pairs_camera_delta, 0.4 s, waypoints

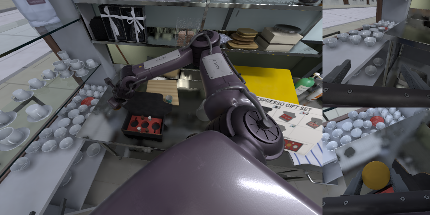R -274 -28 633, -56 21 80, 51 -68 53, 54. L -513 459 488, -36 -52 77, 93 -26 26, 110. Base. Head -42 52. Camera 1577, 0 -61 -79

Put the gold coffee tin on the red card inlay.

R: position x=+102 y=+84 z=+59 rotation rx=-0.2 ry=+2.8 rz=+3.7 grip=-8 | L: position x=+0 y=+0 z=+0 rotation rx=+0.0 ry=-0.1 rz=+0.1 | base forward=+0 left=+0 turn_left=+0.0 | head pan=+0.1 tilt=+0.0
